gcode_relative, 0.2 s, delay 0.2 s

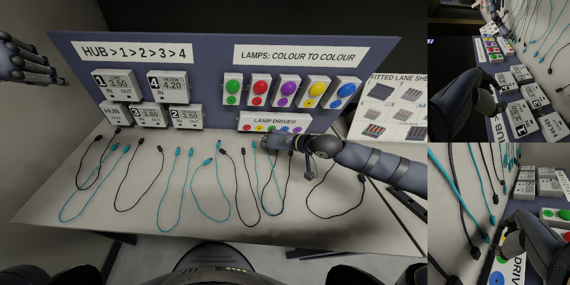R 546 -242 864, 74 -9 -67, 11 99 0, 18, tips 15 24 124, 16 70 125, 6 44 75, -10 40 66, -21 39 59. L 438 359 1180, 74 0 -67, 0 100 0, 17, tips 15 -24 124, 15 -69 126, 6 -44 74, -10 -40 66, -22 -39 60. Base. Head 0 48. Camera 129 0 1326, 67 0 -74, 0 -100 0

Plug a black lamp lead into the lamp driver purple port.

T1 G91 G1 X5.3 Y-0.9 Z-11.0 A0.0 B0.0 C0.0 S17.3
T1 M100 (thumb) 0.0 1.6 0.0
T1 M100 (index) 0.1 -1.1 0.0
T2 G91 G1 X0.0 Y0.0 Z0.0 A0.0 B0.0 C0.0 S17.5
